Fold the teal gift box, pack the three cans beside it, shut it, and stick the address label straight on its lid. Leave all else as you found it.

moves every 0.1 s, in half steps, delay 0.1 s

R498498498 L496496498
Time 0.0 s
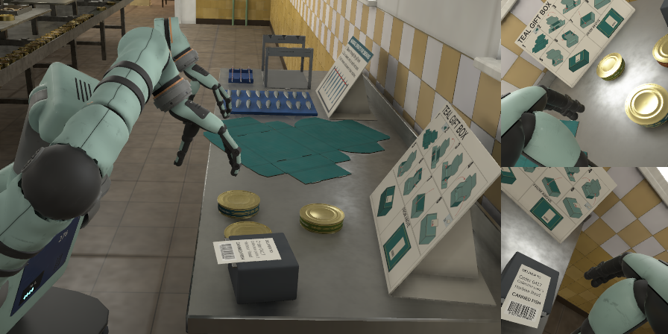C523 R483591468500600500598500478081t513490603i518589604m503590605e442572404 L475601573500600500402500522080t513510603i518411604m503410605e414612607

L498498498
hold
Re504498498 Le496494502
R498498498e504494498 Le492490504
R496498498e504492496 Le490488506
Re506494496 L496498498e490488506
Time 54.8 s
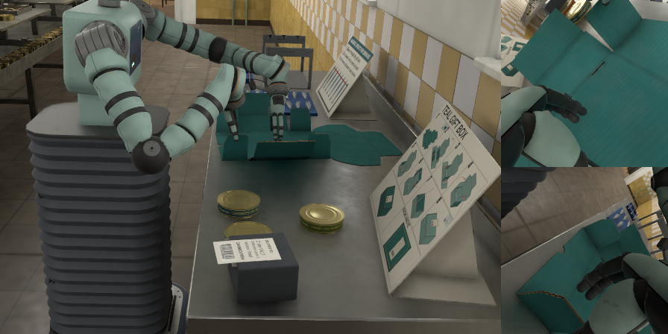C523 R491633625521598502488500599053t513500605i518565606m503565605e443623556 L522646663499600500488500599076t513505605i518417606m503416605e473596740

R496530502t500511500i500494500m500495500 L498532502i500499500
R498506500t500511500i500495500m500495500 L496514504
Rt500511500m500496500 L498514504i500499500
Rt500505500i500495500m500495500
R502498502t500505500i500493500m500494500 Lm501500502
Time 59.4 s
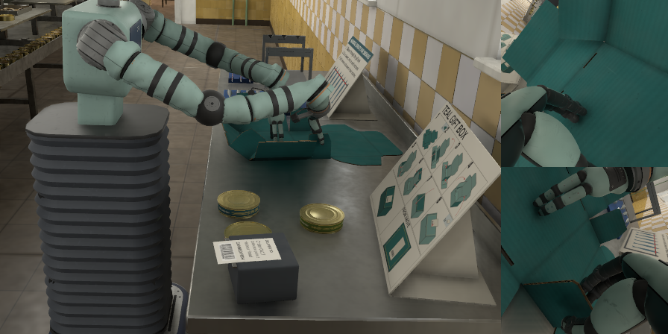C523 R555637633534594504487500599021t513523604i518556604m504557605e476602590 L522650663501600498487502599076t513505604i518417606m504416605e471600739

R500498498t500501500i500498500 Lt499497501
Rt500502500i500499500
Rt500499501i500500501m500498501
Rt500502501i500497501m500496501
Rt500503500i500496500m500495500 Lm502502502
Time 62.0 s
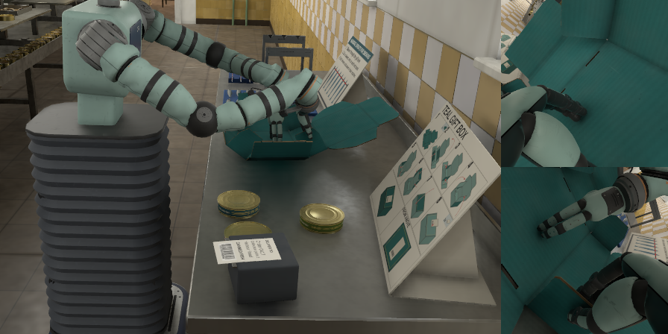C523 R544634632531595503488500599000t511533604i518544605m503544605e471609582 L522650663501600498487502599076t513505604i518417606m506416605e471600739

R452522492500498508500 Lm498504502
R458532492500500508500
R464540495500500508500
R474544495 Lm498504501
R484536495498500506500 L502514504t499501500i500496499m498500501
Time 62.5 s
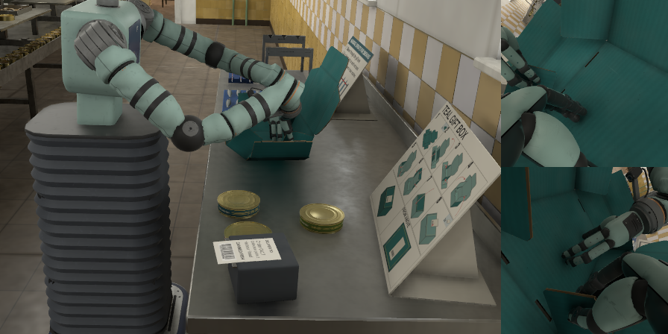C523 R531639631526596503487500599000t511533604i518544605m503544605e463616576 L522650663501600498487502599076t512505605i518417606m505416605e471600739

R496524498 L502510504m498499501
R504514498500500502500 L502496504t500502499m498498501
R504510498 L502470504t500502499m498497501
L496438502t501495500i500507500m500507499
L482414497t501489500i500513500m501509499
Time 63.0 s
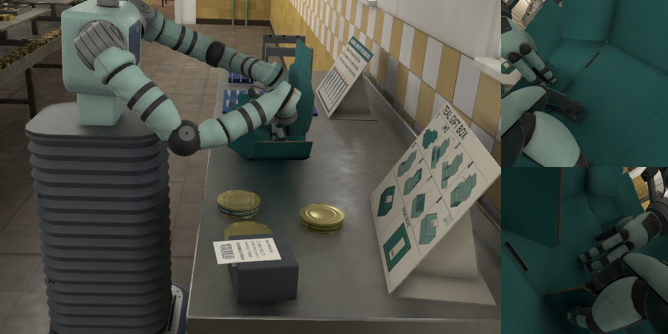C523 R529644631524597503487500599000t513533604i518543605m503544605e461619576 L522648663500600499487501599080t511506604i518413605m502414606e472598739

L468412507t501487500i500513500m501510499e507446534
L453422522t501489500i500512500m500511500
L444436538t500488500i500513500m500512500
Rt503514495 L440446548t500487500i500512500m500512500
L440456556500500498500t500490500i500505500m500511500
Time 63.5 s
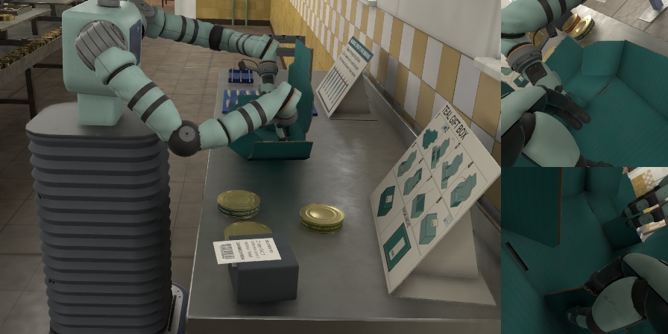C523 R529644631524597503487500599000t513533604i518543605m503544605e461619576 L512627667501600500487500599046t513490605i518432605m503430605e471586751

L440468562500500496500t500497500i500505500m500505500
L441482568502502496500t500497500m500504500
L443494570502502494500t500497499i500504499m500501499
L454518554t500499500i500502500m500502500
L475552529500500498500t500498500m500501500
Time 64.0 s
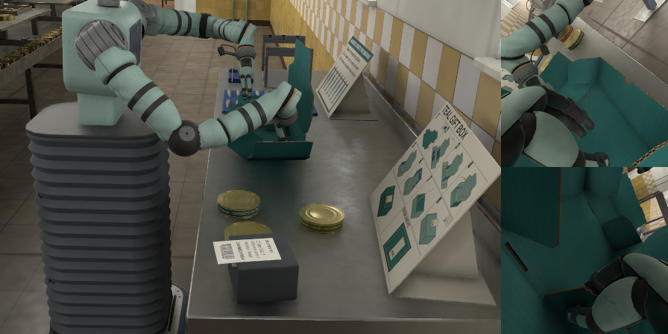C523 R529644631524597503487500599000t513533604i518543605m503544605e461619576 L497620685507600500487501599027t513480604i518442605m503440605e457579771

L492568508t500495499i500503500m500502500
L498564498t500496500i500503500m500504500
L498544496t500497500i500503500m500505500
L498518498502500500500i500501500m500501500
Lt501493498i500505499m500502499
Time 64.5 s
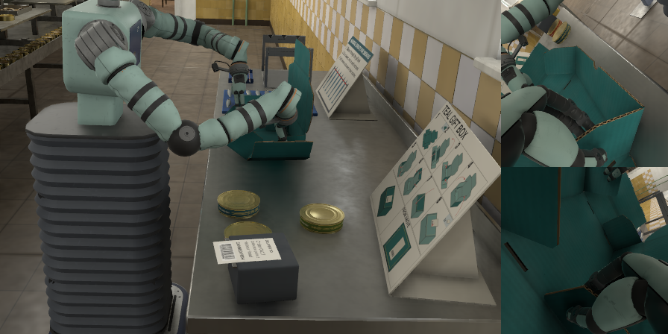C523 R529644631524597503487500599000t513533604i518543605m503544605e461619576 L493635689508600500487501599018t513476604i518445605m503444605e451587773

Lt500501500i500499500m500501500
Lt500498500i500502500m500502500
Lt499502501i500500501m500501501
Lt500498501i500503501m500504501
Lt500497500i500504500m500505500
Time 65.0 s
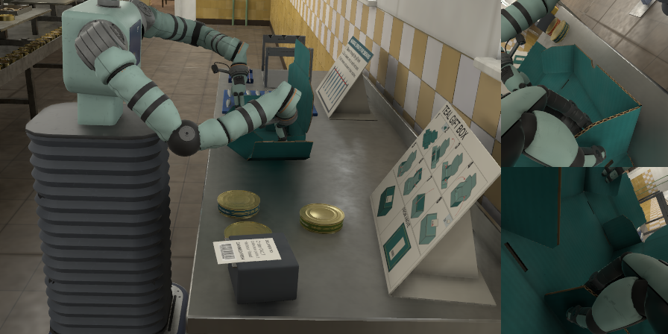C523 R529644631524597503487500599000t513533604i518543605m503544605e461619576 L493635689508600501487500599014t513474604i518447605m503447605e451587773

Lt500496501i500506500m500506500
Lt500496500i500506500m500506500
Lt500495500i500506500m500505500
Lt500494500i500506500m500506500
Lt500495500
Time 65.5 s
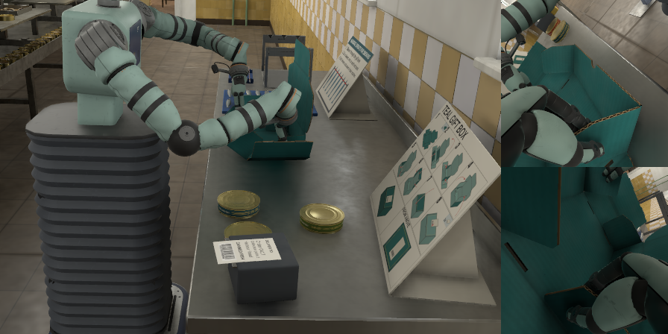C523 R529644631524597503487500599000t513533604i518543605m503544605e461619576 L493635689508600501487500599001t513469605i518455606m503455606e451587773

Lt500495498i500505498m500502499
Lt501489495i499507497m500503497
Lt502483493i499509496m501504497
Li499508496m501503498
Li499507496
L502498500
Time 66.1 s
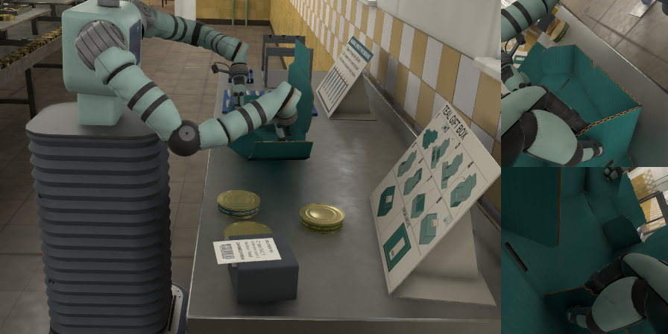C523 R529644631524597503487500599000t513533604i518543605m503544605e461619576 L493635689508600501487500599000t513469605i518458605m504458605e451587773

Rt503515494m501496499 L510502500500502504500
L520506501500504508500
L532510501500502510500
R502508498500500498500 L538516503498500512500
R500508498501500486500e480522505 L538524505497500514500
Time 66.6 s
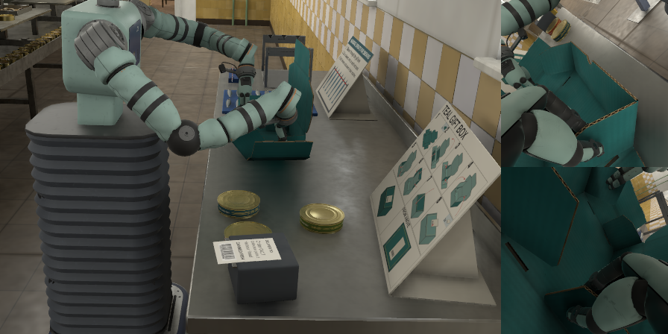C523 R529644631525597503487500599000t513533604i518544605m504544605e461619576 L498636689501600500489500599000t513469605i517459605m504458605e454588771

R496508500503500472500 L534530503499500514500
R496510500505502466500 L528534503500500512500
R496510498505502466500 L520532503500500510500
R496508500503500466500 L508522502500500506500
R498510500503500464500
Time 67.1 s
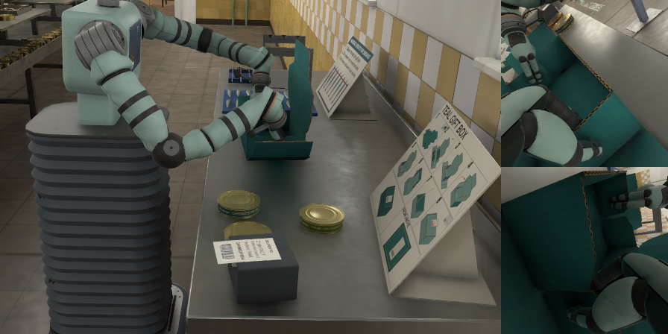C523 R528644631550587506488500599000t513534604i518544605m504544606e452627575 L506642690490599498489500599000t513469605i517459605m504458605e459591764

R498508500505502464500
R498508500503502464500 Lt501488496i500505498m500501500
R498508500503500464500 Lt500496499i500502500
R498506500503500466500e451528516 Lt500501500i500499500m500499500
R500506500503502478500 Lt500501500i500499501
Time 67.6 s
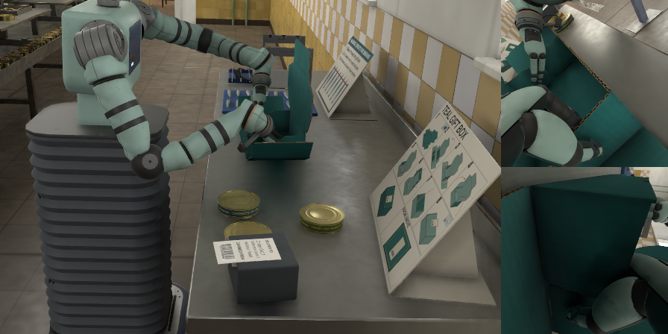C523 R528644631575565509488500599000t513534604i518544605m504544606e438635576 L506643690489599498489500599000t513469605i517458605m504457605e460592764

Lt500501500i500498501m500498500
Lt500502500i499497501m500497500
Rm500494497 L498500500t500505500i499493500m500493500
Li500491499m500493500
Lt500501500i501490500
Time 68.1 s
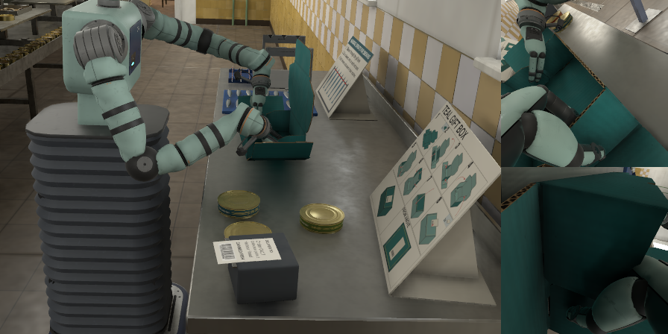C523 R528644631579561509489500599000t513533604i518544605m504544606e435638578 L506644690489599498489500599008t513473605i516453607m504452605e459592764

Li502493499
Li501499499m499499500
R500504502t505522489i499487494m500491495 Lt500501499i501500499m499497500
R498504512t506530483i498481490m500488493
R497506520t506531482i497480489 L500482498t500504499i500496500m500495500
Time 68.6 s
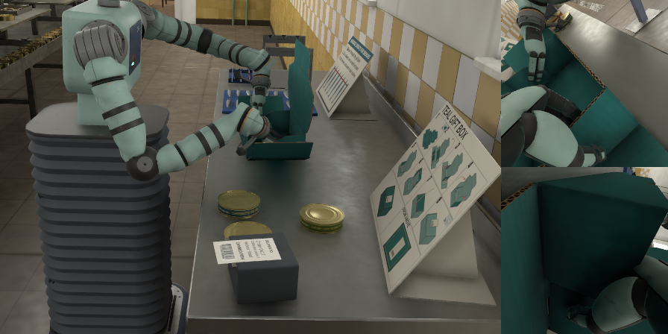C523 R528644632579561509489500599000t514533604i521543605m503543605e435638578 L506644690489599498489500599014t513474605i518447605m503447605e459592764

R497506522t505532481i495479488 L500454500t500509500i500491500m500491500
R499508518m497490494 L504430504500500494500t500512500i500489500m500489500
R500508510i498479488 L512414508501498486500
R500510504 L515414527495490484500
L512426554486478489500
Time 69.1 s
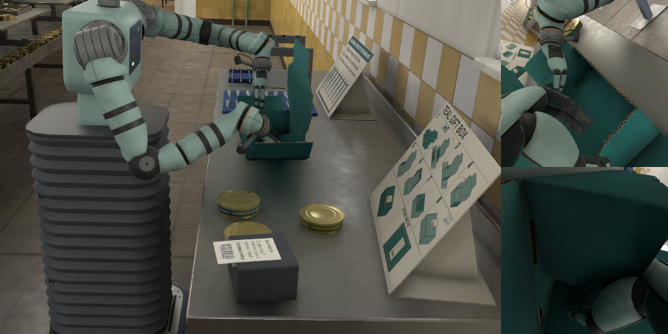C523 R528644636579560509489500599000t514534603i518544605m505542605e435638581 L508628691497600498487502599038t512486604i518435605m503435605e460585767

L507442576476464499500
L502460592468452507500
L494476594461444515500
L489492588457440520500
L485506581457438524500
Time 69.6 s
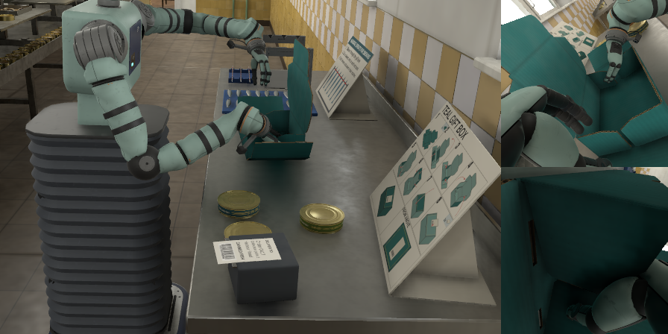C523 R528644636579560508490500599000t514535603i517544605m504542605e435638581 L509616713499595470447525581040t512487604i518435605m503434605e440578782

L483514577455438526500
L481522571455438526500
L482534563455440528500e424530511
L484556545457444532500e438564500
L489584524457448536500e458568492
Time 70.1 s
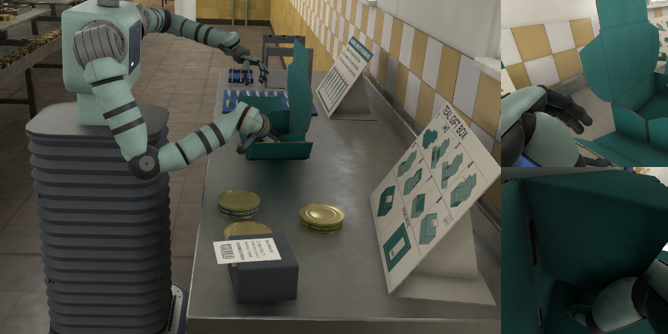C523 R528644636579560508490500599000t514535603i517544605m504542605e435638581 L505621731504575433407528526040t512487604i518435605m503434605e417579790

L495594484465460531500
L502584436481478519500
L510570408494492510500
L510558400
L509528412504502498500
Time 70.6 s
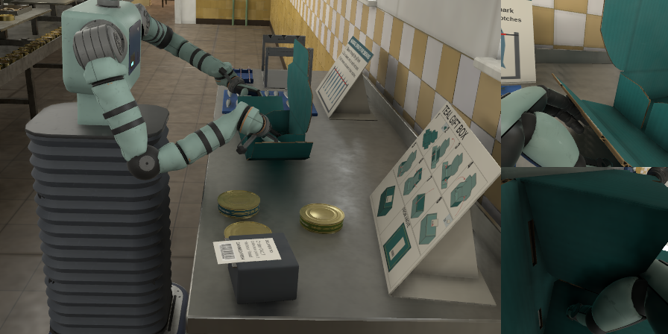C523 R528644636579560508490500599000t514535603i517545605m504542605e435638581 L506643718508560420401510497040t512487604i518435605m503434605e418594786

L506484440510504496500
Rt504530482m500490494 L504460460518510491500e576404497
L505458466525518483500
L507462462533528477500
L509464462541540470500
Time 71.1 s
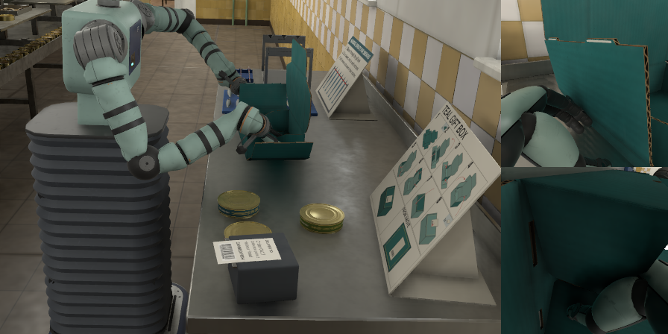C523 R528645636579561508490500599000t514535603i517545605m503542605e435638581 L507640704508568427402519507039t512487604i517435605m503434605e438578783

L511462462547552468500
L513456462551560470500i501498500
L517452463553566472500i501497500
L520454461553572478500i502496501
L516464455551574484500
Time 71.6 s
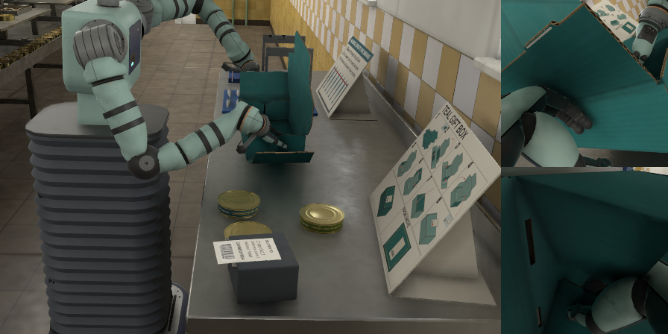C523 R528644636580560508490500599000t514534604i517545605m503540604e435638581 L511629696504593464432529567037t512487604i516439605m503435605e452559775

L512480450548574490500i503492501e564478438
L510504450542566496500i502491501e567494435
L510530452534556495500m501493501e558512440
L509556462528540493500i500495500m502492501
R504502496 L504494496498492504500t500499500i500500499
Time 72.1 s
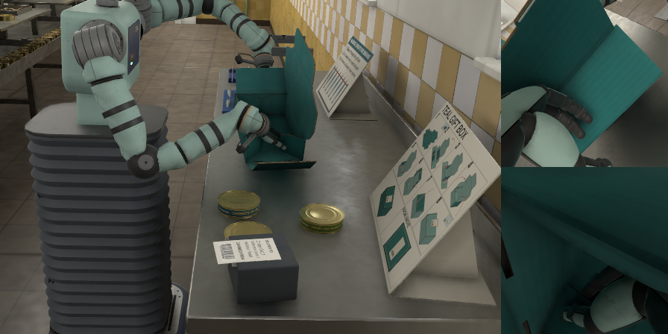C523 R528644635580560508490500599000t518529605i517541604m504535601e436638580 L514627690506600493483508598038t512487604i519431606m503441604e464557765

R502502498502500500500 Li499504499m501489501
Lm500492501
R500504502t499533482i499480488 Li499503500
hold
hold
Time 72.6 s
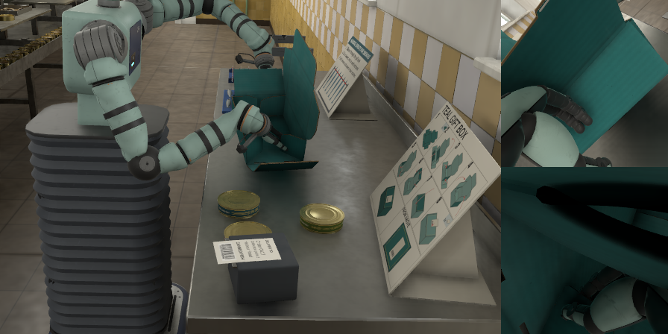C523 R529643634579561507491500600000t519531604i517542604m504536601e436638580 L514626691504599489476511596039t513486604i518434605m504433606e462557766

hold
L486512501494486504500t500501500m500496500
L474526507486470505500
L470532511484466505500m500497499
Rt499532483m501494496 L469530513484466505500
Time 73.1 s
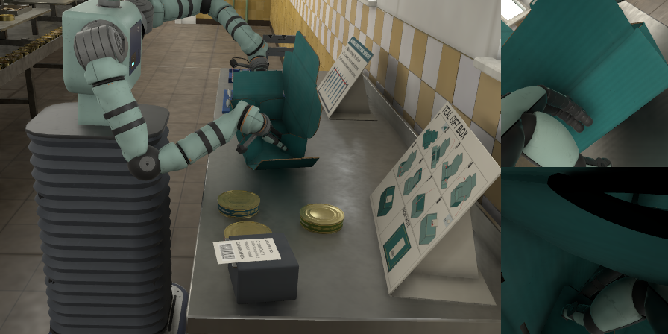C523 R529644635579561507491500600000t518532604i517542604m504537602e435638580 L511629692503599484462516591041t512487604i518435605m504431606e460557769

L474526511482466507500m499500499
L478524509480466507500m499501500
Rm501492494 L482522507480466507500
L486516505478468509500m500502500e494510506
L490514506478468511500m500501500e487526514
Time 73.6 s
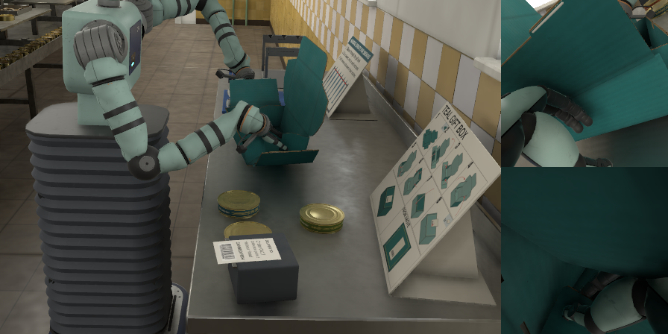C523 R529644635579561507491500600000t517532604i517542604m504539603e435638580 L505637694505594466433528569041t512487604i518435605m503432605e456556772

Rt500531483m501490493 L492514508478466511500m500501500
L490512508476466511500i500499500
L490508506475468513500m501501500
L492508504475470515500
Rm502489492 L492506506473468517500i500499500m500501500
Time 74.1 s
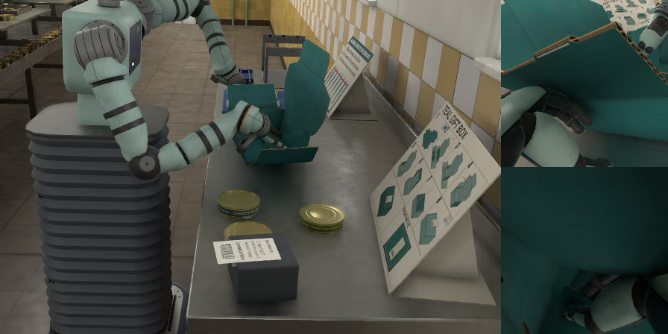C523 R529644635579561507491500600000t517532604i517542604m503540603e435638580 L503640696507585447412530537040t512487604i518435605m503434605e452562776

L492504506473468519500
L492504506471470519500
Rt502531484i499480489m502487492 L492502506471470519500
L492502506475472517500
L494502502486482509500
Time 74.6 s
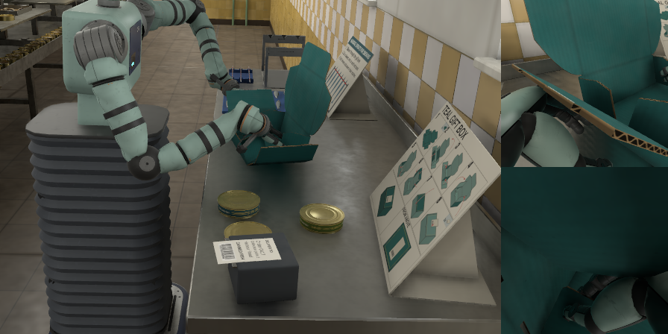C523 R529644635579561507491500600000t517532604i517542604m503540604e435638581 L501641698511570429402518502040t512487604i518434605m503434605e448569779

Rm502487491
hold
L500496498500500500500
Rm502487490
L498498498
R500504494502494498500
R496506488502488498500
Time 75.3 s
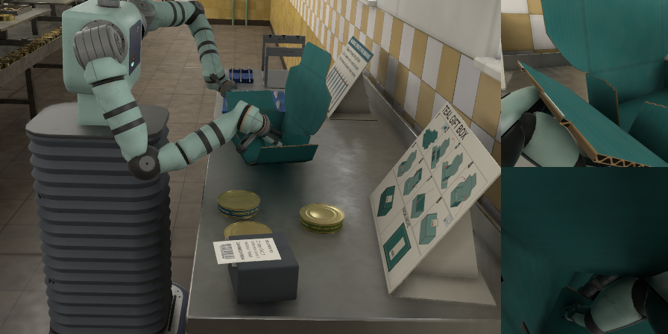C523 R528644635579561507491500600000t517531604i517542604m503540603e435638581 L501641698513567427401515496040t512487604i518434605m503434605e447570779

R495510484502486498500
R495510482502486498500t503531484m502486490
R495510480502488498500
R497510482502488498500
R498510488
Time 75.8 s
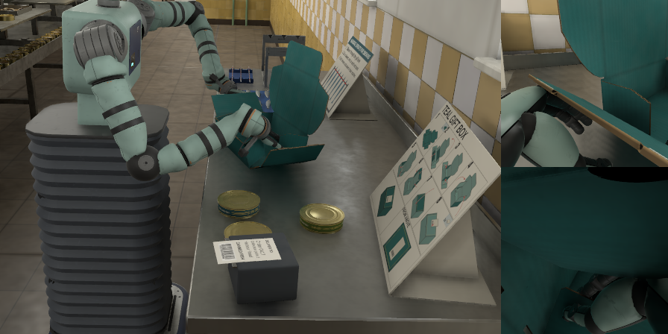C523 R527644632578561516480500598000t517531605i517542604m503540603e436636574 L500642698513567427401515496040t512487604i518434605m503434605e447570779

R500508492504496496500
hold
Rm502486489
L500498496
R502506494502500496500 L502506498
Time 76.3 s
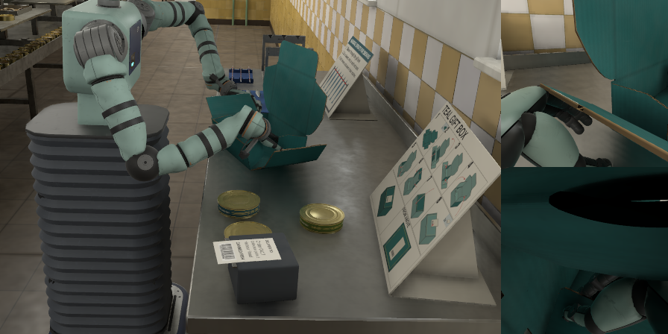C523 R526645631577561518477500597000t517531605i517542604m503539603e436635573 L500642698513567427401515496040t512487604i518434605m503434605e447570779

R504506496502502496500 L504514500498502500500
R506506500504506498500 L508514502
R508506502504512498500 L510512506498502502500
R510506504502516496500 L516506511496502502500
R508504506502518498500 L518500513496504502500
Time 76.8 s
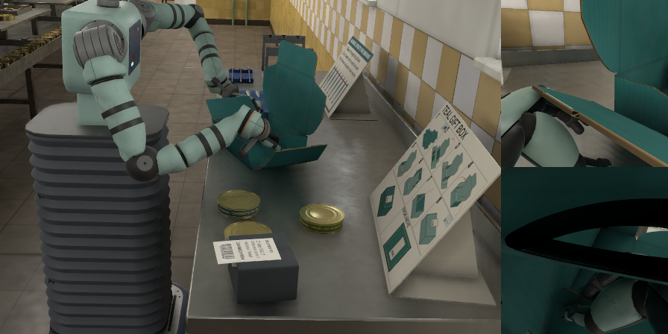C523 R527645631578561513483500599000t517531605i517541604m503539602e435636575 L502645699511566426401514498040t512487604i518434605m503434605e447574779

R508502508502520498500t504531483i499482489 L519498517496504502500
R510502510502522498500 L523498519496504502500
R510504510502522498500 L523496519496506502500
R508504508502522498500e493506522 L521498519496506502500
R508504508500520498500e498502512 L521498517496504502500
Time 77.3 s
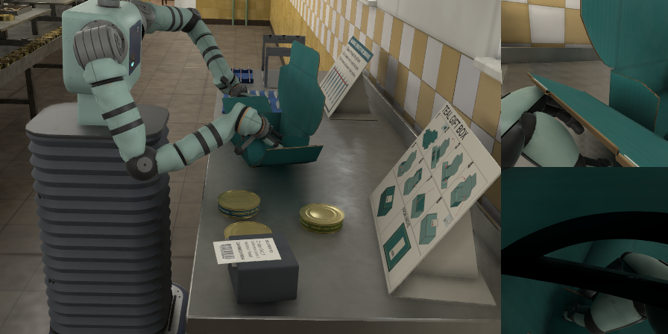C523 R529645633580561501499500600000t517531605i517541604m503539602e433639583 L508645703507563423401513501040t512487604i518434605m503434605e444578781

R508502506500516498500e499504514 L519498515496504502500
R506502504502514498500t504531484i499482490m501486489e498504512 L516498511
R504502504502510498500 L510498506
L504496504
L500496500
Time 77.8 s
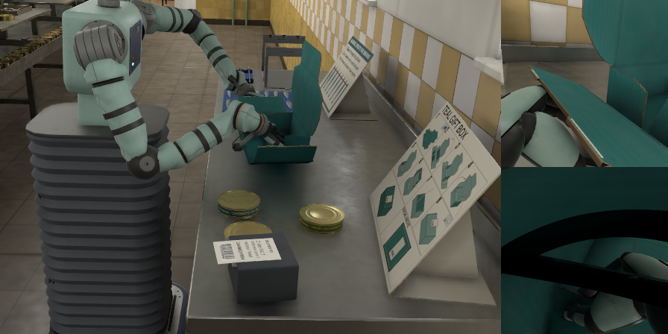C523 R531645635579561489514500599000t517531605i517541604m504539602e434640586 L513646707503561421401511505040t512487604i518434605m503434605e445578780

Re500500496
hold
Rt504531484m501485488
L498496496
L494494488500494500500
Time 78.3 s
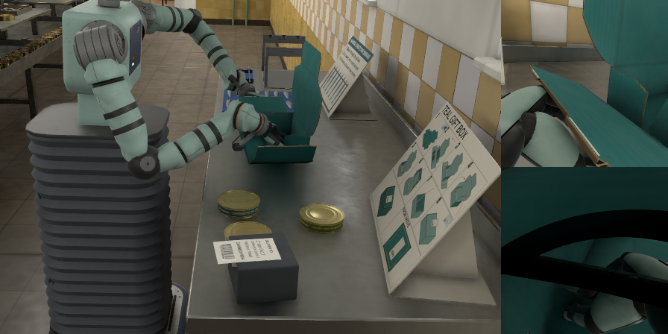C523 R531645635579561489515500599000t517531605i517541604m504539602e434640585 L513645707503561421401511504040t512487604i518434605m503434605e445577780

L489490480498488500500e472536509
L485488475498490500500e486520503
L487482467506496498500e516482495
L489476464514504495500
L493472464523512487500
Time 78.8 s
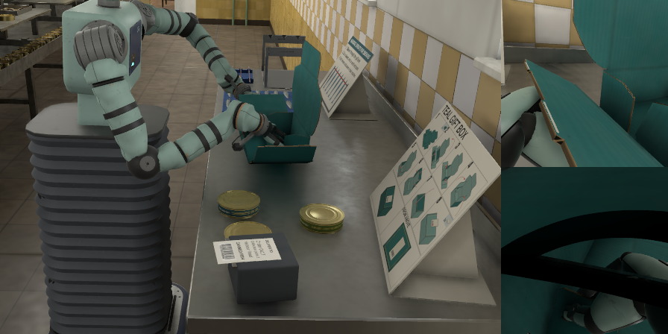C523 R531645635579561489515500599000t517531605i517541604m504539602e434639585 L511643702509561422401512498040t512487604i518434605m503435605e443580781

L497468464527520481500
L499470468529524481500
L499476476527526481500
L501480480523526483500i500501500
L501484482521524485500
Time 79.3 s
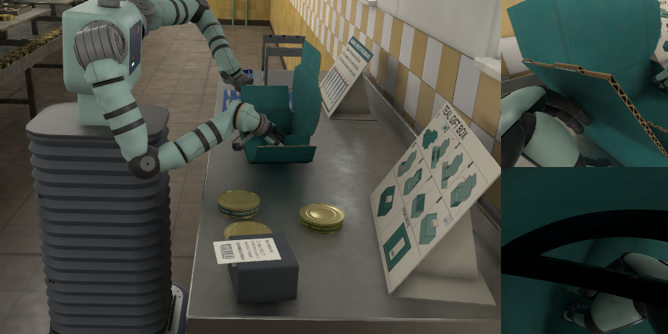C523 R531645635579561489515500599000t517531605i517541604m504539602e434639585 L510637694507577436406526520040t512487604i517434605m503435605e452567776

L500490488512514490500
Rt505531484m501484487 Li501500500
L498496498i501499500
hold
hold
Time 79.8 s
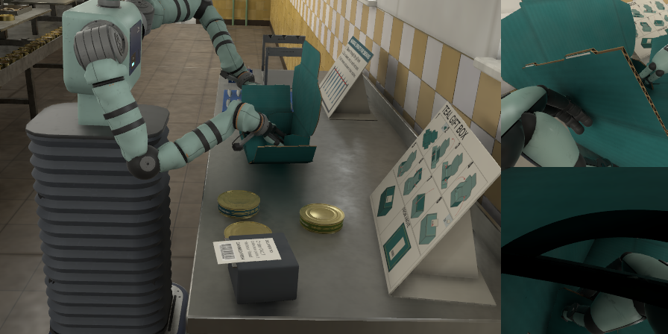C523 R531645635579561489515500599000t518531605i517541604m504539602e434639585 L511635692507582443410530533039t512487604i518435605m503435605e455563774

hold
L507476484523528487500
L513456472547556476500i500499500
L517452465553568476500i501498500
L518456457553572480500i502495501
R500508500t500534481m500494498 L512470454549572486500i502491501
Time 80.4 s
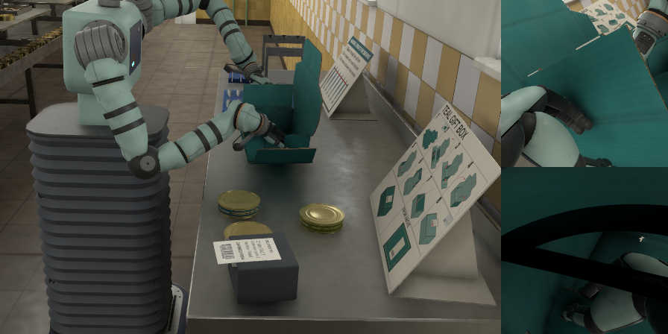C523 R531645635579560490513499599000t518531605i517541604m504538602e434639584 L513629689503594465432528568036t512487604i516441604m503435605e460553768

L508486456542570492500i502491501e546500446
L507510466534560495500i501492500
Ri499481489m499491495 L509532476524546493500i501493500
L504554490514526489500i501494500
Rt502532482m499490493 L498568500507508484500i500493501
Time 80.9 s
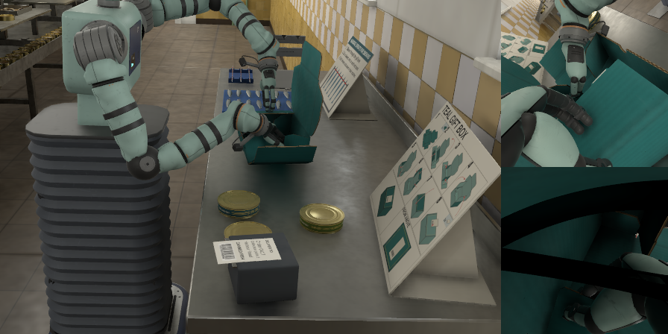C523 R531645635579561490514499599000t516532604i517542605m505540604e434639585 L516629680503600499484502599039t512487604i518436605m503435605e471554754

L496588506509502482500m500498501
R504500500500500500500 L504500500500500502500t500499500e500500500
L510500502500500506500i501487505m501496502
Li501485505
Li501488502
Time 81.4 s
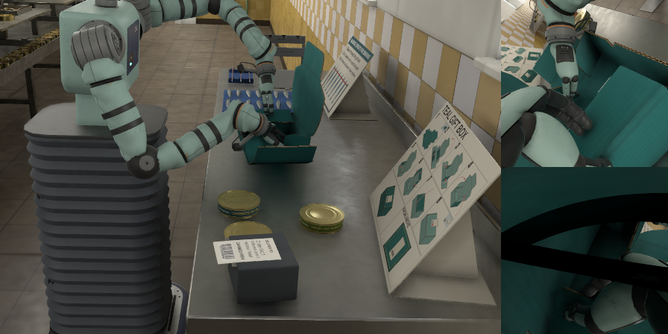C523 R531645634579561490513500599000t516532604i517542605m504540604e435639584 L516631679511599498488504599036t512487604i517440602m503436604e471556755

Li500497500m500500501
L494498498t500497500i499496499m499500500
R498500500 Lt501484498i499507500m500505499
Lt503473493i499516499m500509498
hold
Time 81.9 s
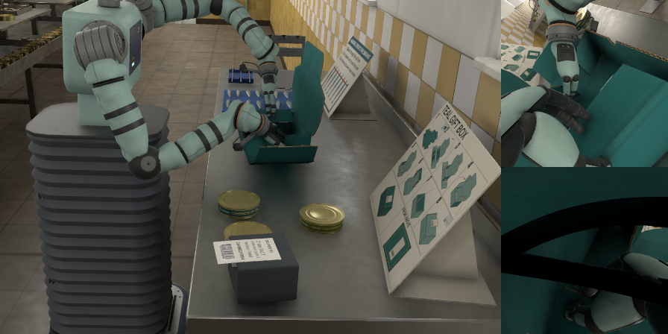C523 R531645635579561489514500599000t516532604i517542605m504540604e434639584 L517631679509600498488503599043t512486604i518426606m503434605e472556754

Lt502480495i500509499m500507499
Rt503532483m500489493 Lt501487497i500503499m500501500
Lt501493499i500498500m500498501
L494494496500496504500t501496500i500496500m500497501
L490480502500490512500
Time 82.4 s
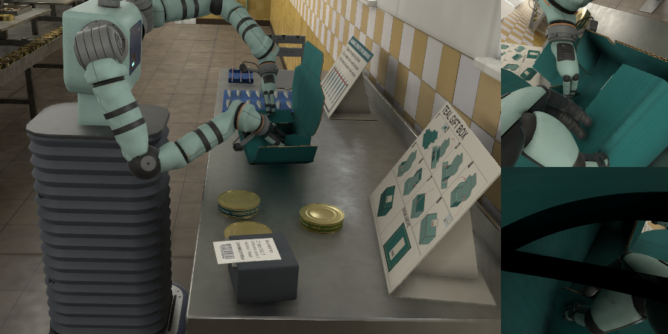C523 R531645635579561490513500599000t516532604i517542605m504540603e435639584 L517631680509600498488503599030t513481604i517434605m503442604e471556755

L485464513497480516500t501497500i500497500m500497501
L485452527494470510500t500503500i501500500m500496501e473456527
Rt504531483m500488492 L487442530492464504500t499509501i501504500m500495501e465436523
L489434522496456502500i501505500
L494444510500460502500t500505500e474420489
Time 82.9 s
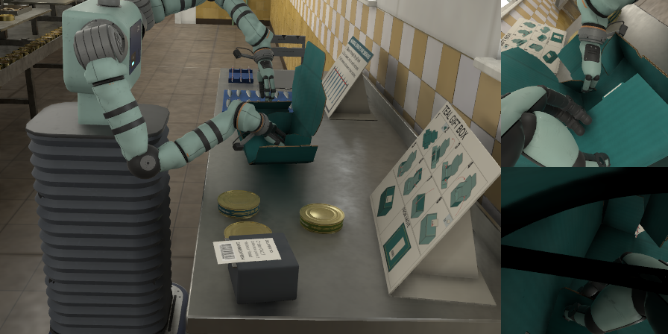C523 R531645635579561489514500599000t517532604i517542605m504540604e434639584 L514620685502600494462506592036t513483605i518434605m503436605e466545759

L498466500500480500500i500501500e488478502
Li499499500e495526522
Le499546526
Li500499500e499552526
Rm500487491 L496498500500498500500m500501500e497548524
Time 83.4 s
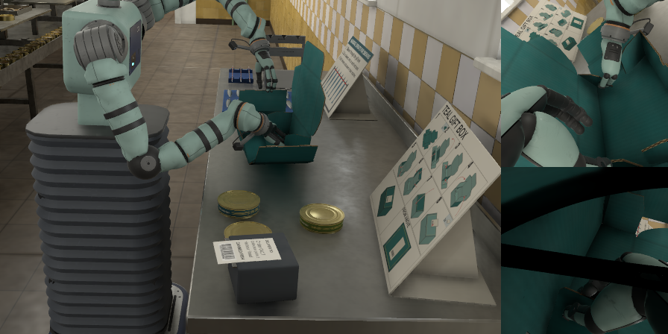C523 R531645635578561489514500599000t517532604i517542605m504540604e435639585 L513614686502600495449506586039t513486604i517435606m503434606e462540762

L486496491502478500500e500512504
L475494477504456500500t500499500i500501500e504482488
L467496465502444500500m500501500e515484477
L465502461502440498500i500502500m500501500e527498467
L464508459502438496500t500497500i500503500m500502500e540504452
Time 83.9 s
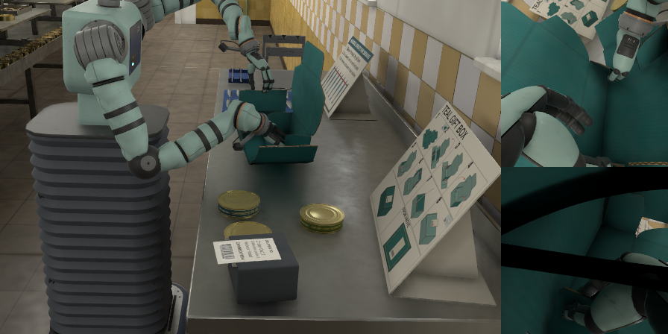C523 R531645635578561489514500599000t517532604i517542604m504540603e434639585 L508614681503600498424504565037t513486604i518435606m503436606e463543762

L464510459502438496500t500499500i500502500e546498438
L463516461500438496500t500497500i500502500
L461528462500440498500t500499500i500499500
L457542466500440498500i500499500
L455556472500440496500t500501500
